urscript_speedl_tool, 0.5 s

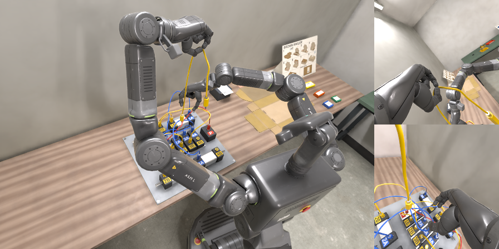R 77 725 727, -15 95 -27, -88 0 47, 45, tips 15 17 124, 24 76 125, 6 77 125, -10 40 66, -21 39 59. L 83 355 600, 46 82 35, -66 58 -48, 0, tips 18 -38 107, 19 -52 108, 6 -45 63, -10 -43 56, -22 -42 51. Base. Camera 1863, 7 76 64, 100 -10 0

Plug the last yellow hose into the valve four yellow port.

speedl(in_tool([0.000, 0.000, 0.000, 0.00, 0.00, 0.00]), a=5) # right
rq_move(135) # right
set_thumb([0.000, 0.000, 0.000]) # right
set_index([0.000, 0.000, 0.000]) # right
set_middle([0.000, 0.000, 0.000]) # right
set_ring([0.000, 0.000, 0.000]) # right
set_little([0.000, 0.000, 0.000]) # right
speedl(in_tool([0.000, 0.000, 0.000, 0.00, 0.00, 0.00]), a=5) # left
rq_move(255) # left
set_thumb([0.000, 0.000, 0.000]) # left
set_index([0.000, 0.000, 0.000]) # left
set_middle([0.000, 0.000, 0.000]) # left
set_ring([0.000, 0.000, 0.000]) # left
set_little([0.000, 0.000, 0.000]) # left
set_base([0.000, 0.000, 0.000])
